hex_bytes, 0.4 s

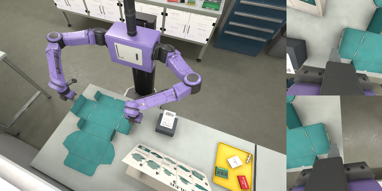R -510 871 485, -1 100 0, -94 -1 35, 0. L -72 871 324, 1 100 0, -94 1 34, 0. Base. Camera 958, -2 86 51, 100 2 0

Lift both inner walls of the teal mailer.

8045E989D800800800FFF80BA0E899800800800FFF800800800
